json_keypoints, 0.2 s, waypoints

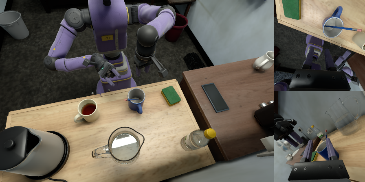R 428 -38 152, 91 35 22, 41 -71 -57, 36. L 441 78 192, 0 0 -100, 26 -96 0, 30. Camera 773 -64 667, -46 17 -87, 26 96 6
{"right": {"points": [318.3, -80.7, 125.6, 416.1, -18.7, 167.6, 439.0, -58.3, 135.7]}, "left": {"points": [440.6, 77.7, 311.9, 447.6, 54.0, 191.9, 434.5, 102.0, 191.9]}}

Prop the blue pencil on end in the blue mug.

{"done": true}
